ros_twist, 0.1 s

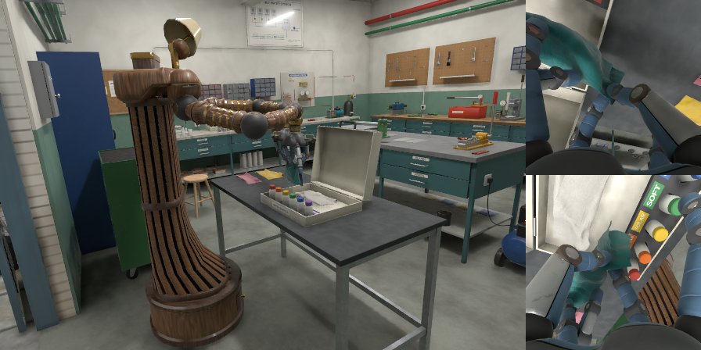R 613 -259 209, -1 1 -100, -100 7 1, 0, tips 0 -18 177, 115 0 177, -2 1 178, -124 0 174. L 604 -77 211, 0 0 -100, -100 9 0, 0, tips 0 0 176, 115 0 177, 0 -18 176, -127 0 172. Base. Camera 203 -1811 590, 14 96 -26, 99 -16 -5

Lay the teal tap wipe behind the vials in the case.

right_twist: {linear: {x: 0.077, y: -0.149, z: -0.024}, angular: {x: 0.03, y: 0.00, z: 0.48}}
right_gripper: {position: 0.000}
right_thumb: {thumb_x: 0.000, thumb_y: 0.000, thumb_z: 0.000}
right_index: {index_x: 0.000, index_y: 0.000, index_z: 0.000}
right_middle: {middle_x: 0.000, middle_y: 0.000, middle_z: 0.000}
right_ring: {ring_x: 0.000, ring_y: 0.000, ring_z: 0.000}
left_twist: {linear: {x: -0.009, y: -0.146, z: -0.027}, angular: {x: 0.02, y: 0.01, z: 0.39}}
left_gripper: {position: 0.000}
left_thumb: {thumb_x: 0.000, thumb_y: 0.000, thumb_z: 0.000}
left_index: {index_x: 0.000, index_y: 0.000, index_z: 0.000}
left_middle: {middle_x: 0.000, middle_y: 0.000, middle_z: 0.000}
left_ring: {ring_x: 0.000, ring_y: 0.000, ring_z: 0.000}
cmd_vel: {linear: {x: 0.000, y: 0.000}, angular: {z: 0.00}}
